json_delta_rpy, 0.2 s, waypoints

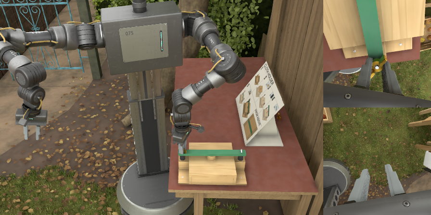R 419 -516 1133, 0 -27 -96, 2 -96 27, 31. L 419 104 923, 0 0 -100, 81 -58 0, 19. Base. Camera 1477 -125 1968, -80 11 -59, 17 98 -5

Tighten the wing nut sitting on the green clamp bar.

{"right": {"position": {"x": -1.1, "y": -0.4, "z": -0.3}, "rotation": {"roll": -0.1, "pitch": 0.0, "yaw": 0.2}}, "left": {"position": {"x": -0.8, "y": -0.8, "z": 1.1}, "rotation": {"roll": 0.0, "pitch": 0.0, "yaw": -25.5}, "grip": 0.00}, "base": {"forward": 0.9, "left": 0.0, "turn_left": 0.0}}
